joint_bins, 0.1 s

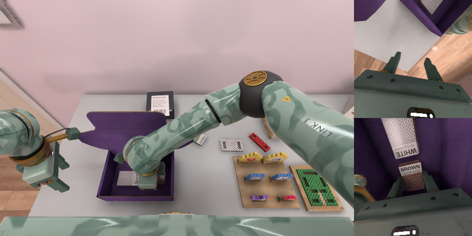R joints 80 -10 -121 94 94 -76 43, 269 82 34, 0 -1 -100, 100 1 0, 49. L joints 61 82 -85 138 102 -96 21, 243 324 138, -15 0 -99, -90 -42 13, 62. Torso joints 405. Base. Head 0 55. Camera 117 0 611, 57 0 -82, 0 -100 0

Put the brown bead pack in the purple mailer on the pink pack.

127 128 128 127 128 128 128 104 128 128 128 128 128 128 128 144 128 128 128 128 128 128
